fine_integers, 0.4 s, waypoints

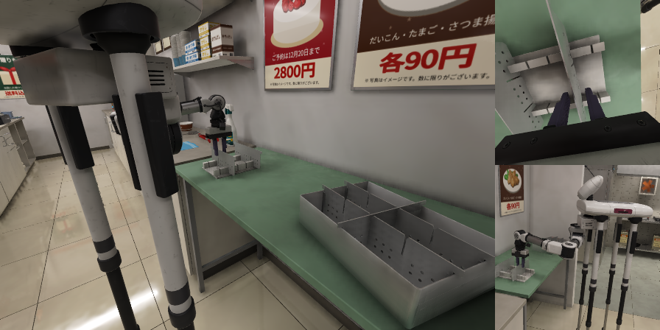R 668 157 87, 0 0 -100, -91 42 0, 30. Base. Camera -109 -502 376, 79 52 -33, 54 -84 -4
66788,15683,8717,16919,-26435,-48,2984,0,0,0

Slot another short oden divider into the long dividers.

66405,14778,6897,16899,-26425,-17,2984,-12,9,0
